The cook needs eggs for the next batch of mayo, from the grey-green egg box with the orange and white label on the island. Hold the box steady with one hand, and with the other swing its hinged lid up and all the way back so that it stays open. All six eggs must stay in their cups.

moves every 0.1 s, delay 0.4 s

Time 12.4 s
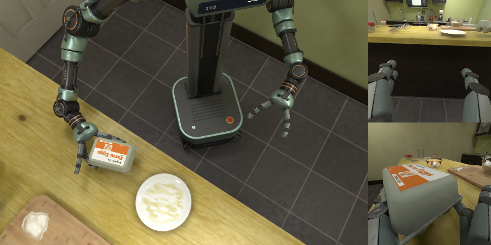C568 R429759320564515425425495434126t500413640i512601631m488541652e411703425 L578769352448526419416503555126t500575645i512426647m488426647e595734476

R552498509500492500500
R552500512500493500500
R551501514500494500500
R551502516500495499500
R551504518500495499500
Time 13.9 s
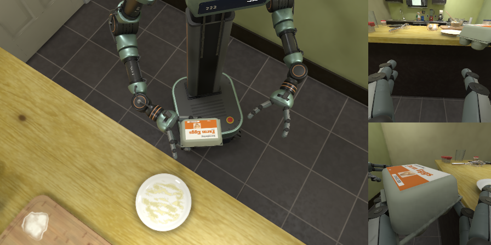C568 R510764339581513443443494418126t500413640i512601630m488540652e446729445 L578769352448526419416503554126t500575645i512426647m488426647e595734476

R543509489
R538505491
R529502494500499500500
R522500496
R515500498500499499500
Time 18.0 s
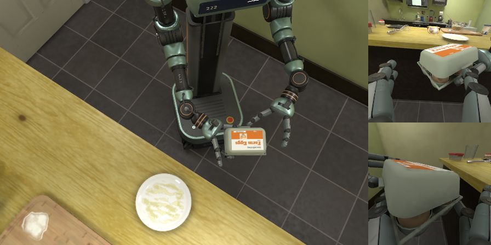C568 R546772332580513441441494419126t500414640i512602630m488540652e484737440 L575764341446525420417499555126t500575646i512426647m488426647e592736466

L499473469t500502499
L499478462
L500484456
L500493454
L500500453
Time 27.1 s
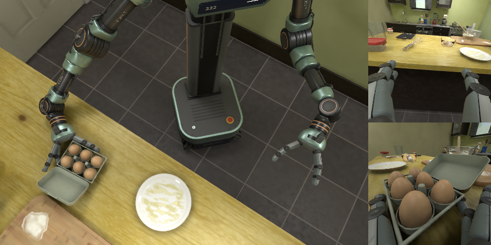C568 R393768318542516411410495457126t500407636i512602630m488552652e419710409 L590745303447525419416499555126t500575645i512426647m488426647e605734428

R486497511502503501500m500500498
R481495518502504501500m500500499
R478492526503504501500
R480487532503503501500
R485482534501503501500
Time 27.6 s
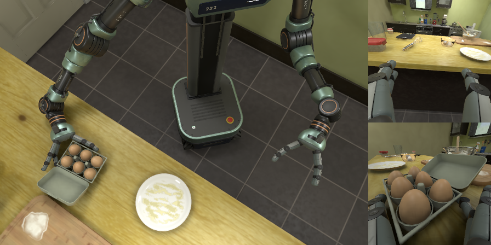C568 R392768319541517410409494458126t500408636i512602630m488554648e418709411 L590745303447525419416499555126t500575645i512426647m488426647e605734428

R490480533500502501500
R494481529
R497485520500500500500
R499490511
hold
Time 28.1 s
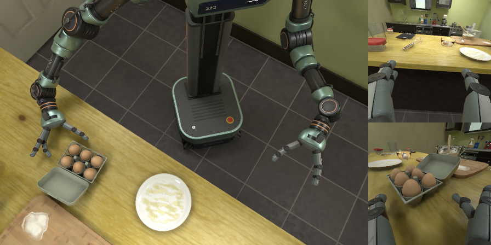C568 R381763334534522409407494464126t500408636i512602630m488554647e407696427 L589745303447525419416499555126t500575645i512426647m488426647e605734428

R501498501
hold
L501499502
hold
hold
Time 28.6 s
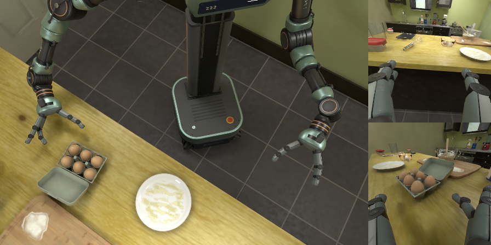C568 R379758340534523409407494464126t500408636i512602630m488554647e403689430 L590745303447525419416499555126t500575645i512426647m488426647e605734428

hold
hold
hold
hold
hold
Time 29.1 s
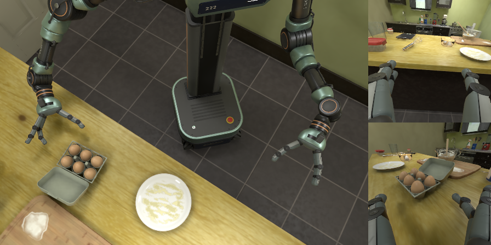C568 R379758340534522409407494464126t500408636i512602630m488554647e403689430 L590745303447525419416499555126t500575645i512426647m488426647e605734428

hold
hold
hold
hold
hold
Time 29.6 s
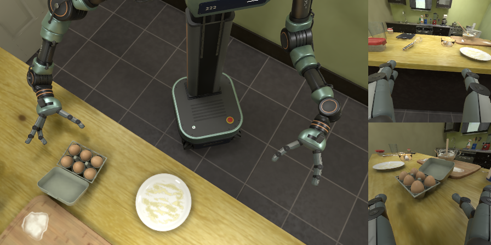C568 R379758340534522409407494464126t500408636i512602630m488554647e403689430 L590745303447525419416499555126t500575645i512426647m488426647e605734428

done
